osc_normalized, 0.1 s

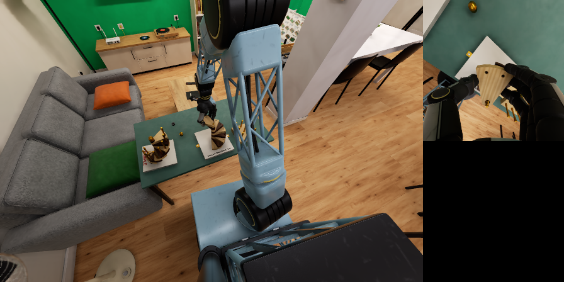R 627 57 956, 1 -1 -100, 73 -69 2, 61, tips 0 -42 175, 30 31 177, 0 42 178, -30 27 177. Base. Camera 9 185 1638, 54 -14 -83, -25 -97 0

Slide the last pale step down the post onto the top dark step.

[0.000, -0.002, -0.020, 0.000, 0.000, 0.000, 0.40, 0.000, 0.000, 0.000, 0.000, 0.000, 0.000, 0.000, 0.000, 0.000, 0.000, 0.000, 0.000, 0.000, 0.000, 0.000]
